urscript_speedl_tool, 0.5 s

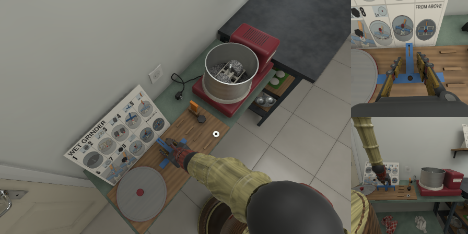R -129 882 228, -48 77 43, 66 0 75, 45. Base. Camera 951, -9 91 40, 100 10 0

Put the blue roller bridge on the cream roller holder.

speedl(in_tool([0.000, 0.001, 0.001, 0.00, 0.00, 0.00]), a=5)
rq_move(245)
set_base([0.000, 0.000, 0.000])
